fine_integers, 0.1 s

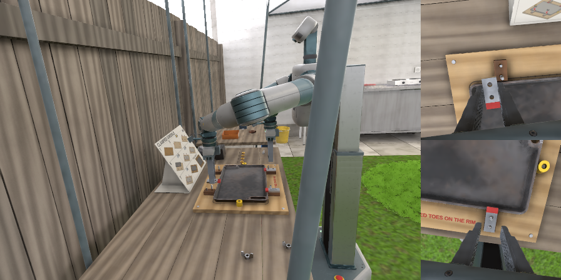R 254 57 889, 0 0 -100, 1 -100 0, 38. L 525 328 886, 0 0 -100, 7 -100 0, 27. Base. Camera 300 1376 1372, 20 -94 -27, -98 -18 -8
25404,5733,88868,31383,215,-29,3825,52464,32819,88612,-31355,-1038,71,2725,0,0,0

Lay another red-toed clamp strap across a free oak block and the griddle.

25374,5753,88856,31377,206,-39,3825,54942,30196,86933,-31472,-250,-32,1935,2,-6,-4
